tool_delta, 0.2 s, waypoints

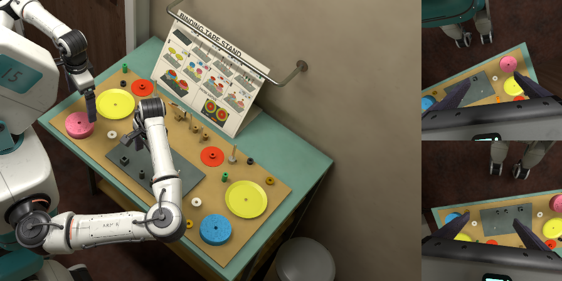R -38 1333 839, 0 100 0, -55 0 83, 128. L -263 1307 1030, 0 100 0, -55 0 83, 128. Base. Camera 1574, 9 82 57, 99 -11 0

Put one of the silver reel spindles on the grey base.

R498498502500500500500 L498498501500500500500 B533498451
